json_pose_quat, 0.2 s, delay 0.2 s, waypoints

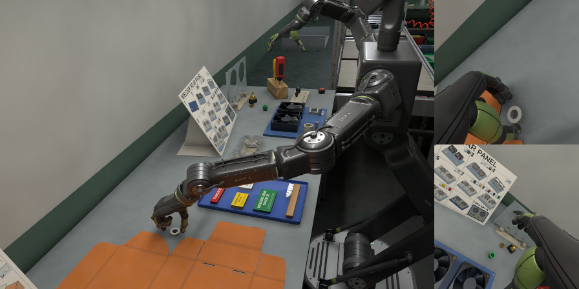R 399 -274 332, 0 -1 -100, 100 -1 0, 96, tips 15 -29 114, 21 122 114, 4 123 115, -13 123 111, -29 119 91. L 561 600 27, 2 0 -100, -100 -2 -2, 42, tips 15 -18 125, 24 -75 125, 6 -75 125, -10 -40 66, -21 -39 59. Base. Camera 136 1244 690, 34 -82 -47, -93 -35 -7
{"right": {"position": [0.399, -0.274, 0.332], "rotation": [0.005, 0.709, 0.705, -0.004], "gripper": 0.096, "thumb": [0.015, -0.029, 0.114], "index": [0.021, 0.122, 0.114], "middle": [0.004, 0.123, 0.115], "ring": [-0.013, 0.123, 0.111], "little": [-0.029, 0.119, 0.091]}, "left": {"position": [0.561, 0.600, 0.027], "rotation": [0.007, -0.713, 0.701, -0.005], "gripper": 0.042, "thumb": [0.015, -0.018, 0.125], "index": [0.024, -0.075, 0.125], "middle": [0.006, -0.075, 0.125], "ring": [-0.010, -0.040, 0.066], "little": [-0.021, -0.039, 0.059]}, "base": [0.000, 0.000, 0.000]}

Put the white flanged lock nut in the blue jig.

{"right": {"position": [0.398, -0.274, 0.332], "index": [0.021, 0.123, 0.113], "ring": [-0.013, 0.122, 0.112], "little": [-0.028, 0.119, 0.090]}, "left": {"position": [0.561, 0.599, 0.016], "rotation": [0.009, -0.715, 0.700, -0.008], "gripper": 0.041, "index": [0.024, -0.076, 0.125]}}
